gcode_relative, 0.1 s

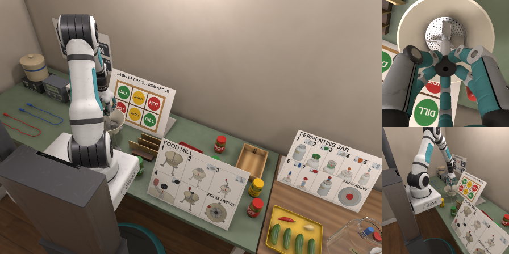R 486 252 991, 0 0 -100, 52 85 0, 27, tips 0 -21 147, 20 -7 146, 13 18 147, -12 17 147, -20 -6 147. Base. Camera -347 -399 1924, 69 16 -71, 32 -94 10

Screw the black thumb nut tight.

G91 G1 X0.0 Y-0.3 Z-0.8 A-0.3 B0.1 C-11.2 S11.9
